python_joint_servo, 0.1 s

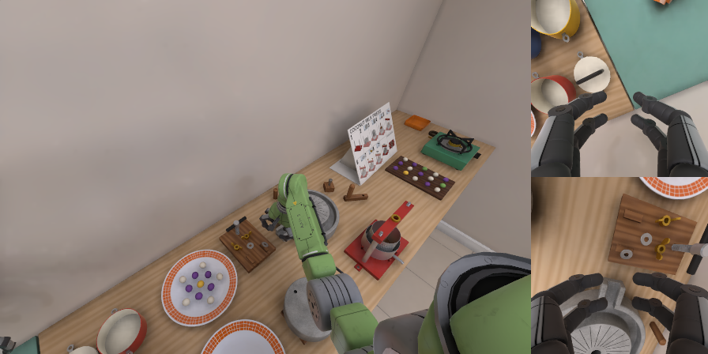R joints 5 2 43 58 147 121 93, 563 -203 111, 10 13 -99, 74 65 17, 36, tips 18 -27 131, 18 24 131, -18 24 131, -18 -24 131. L joints 50 -1 60 52 121 146 -22, 373 549 189, -1 0 -100, 6 100 0, 36, tips 19 26 147, 18 -26 146, -18 -25 146, -18 25 146. Torso joints 818. Base. Camera 112 -22 849, 69 -21 -69, -29 -96 0
right.servo_j([0.088, 0.041, 0.756, 1.007, 2.561, 2.116, 1.629])
right.gripper.move(0.036)
right.move_thumb(0.018, -0.027, 0.131)
right.move_index(0.018, 0.024, 0.131)
right.move_middle(-0.018, 0.024, 0.131)
right.move_ring(-0.018, -0.024, 0.131)
left.servo_j([0.874, -0.016, 1.054, 0.913, 2.105, 2.556, -0.391])
left.gripper.move(0.036)
left.move_thumb(0.019, 0.026, 0.147)
left.move_index(0.018, -0.026, 0.146)
left.move_middle(-0.018, -0.025, 0.146)
left.move_ring(-0.018, 0.025, 0.146)
torso.move(0.818)
base.move(0.000, 0.000, 0.000)

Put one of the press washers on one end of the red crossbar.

right.servo_j([0.027, 0.068, 0.713, 0.958, 2.642, 1.980, 1.733])
right.move_thumb(0.018, -0.028, 0.132)
right.move_index(0.018, 0.023, 0.130)
right.move_middle(-0.018, 0.022, 0.130)
right.move_ring(-0.018, -0.022, 0.130)
left.servo_j([0.874, -0.020, 1.076, 0.900, 2.097, 2.567, -0.400])
left.move_index(0.018, -0.027, 0.146)
left.move_middle(-0.018, -0.026, 0.146)
torso.move(0.814)
